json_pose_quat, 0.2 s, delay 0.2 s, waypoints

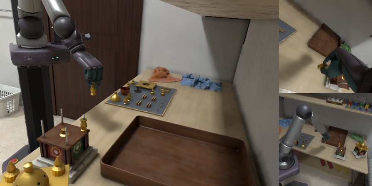R 547 152 197, 0 0 -100, 83 56 0, 7, tips 16 30 124, 16 60 126, 7 45 63, -10 43 56, -22 42 51. Camera 1263 -113 472, -77 52 -37, 53 84 8
{"arm": {"position": [0.547, 0.152, 0.197], "rotation": [0.000, 0.471, 0.882, 0.001], "gripper": 0.007, "thumb": [0.016, 0.030, 0.124], "index": [0.016, 0.060, 0.126], "middle": [0.007, 0.045, 0.063], "ring": [-0.010, 0.043, 0.056], "little": [-0.022, 0.042, 0.051]}}

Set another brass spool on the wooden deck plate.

{"arm": {"position": [0.610, 0.057, 0.223], "rotation": [0.001, 0.483, 0.876, 0.001], "gripper": 0.000, "thumb": [0.017, 0.042, 0.121], "index": [0.018, 0.048, 0.122], "little": [-0.021, 0.041, 0.051]}}
